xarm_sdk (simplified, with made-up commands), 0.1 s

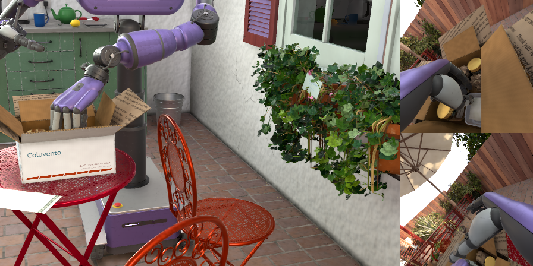R 597 -533 1092, 89 43 -16, 44 -90 3, 168, tips 26 -19 216, 37 182 218, 7 183 219, -22 184 213, -49 181 180. L 697 -357 769, 2 -2 -100, -52 86 -3, 16, tips 26 -59 218, 41 -105 219, 11 -98 216, -17 -70 116, -38 -68 104. Camera 2503 -503 1400, -89 32 -31, 33 95 3
right.set_servo_cartesian([597.1, -533.4, 1091.8, 170.4, -80.5, 35.8])
right.set_gripper_position(850)
right.move_thumb(26.3, -18.6, 216.2)
right.move_index(36.8, 182.4, 218.3)
right.move_middle(7.0, 183.2, 219.3)
right.move_ring(-21.9, 183.9, 212.8)
right.move_little(-49.1, 180.8, 180.0)
left.set_servo_cartesian([696.9, -357.3, 769.3, -178.5, 0.3, -148.9])
left.set_gripper_position(82)
left.move_thumb(26.0, -59.1, 217.7)
left.move_index(41.3, -104.5, 218.9)
left.move_middle(11.0, -98.4, 216.0)
left.move_ring(-17.5, -70.5, 115.6)
left.move_little(-37.6, -68.5, 104.4)

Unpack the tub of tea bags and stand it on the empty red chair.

right.set_servo_cartesian([598.2, -534.1, 1091.0, 170.7, -80.6, 35.5])
right.move_thumb(26.1, -18.5, 216.2)
right.move_index(36.9, 182.3, 218.3)
right.move_middle(6.9, 183.1, 219.3)
right.move_ring(-22.0, 183.8, 212.8)
right.move_little(-49.1, 180.7, 180.0)
left.set_servo_cartesian([699.4, -353.4, 751.1, -179.8, 0.0, -148.6])
left.set_gripper_position(116)
left.move_thumb(26.4, -58.7, 218.2)
left.move_index(41.4, -104.8, 219.0)
left.move_middle(11.0, -111.4, 222.0)
left.move_ring(-17.6, -70.2, 116.0)
left.move_little(-37.2, -68.5, 104.6)
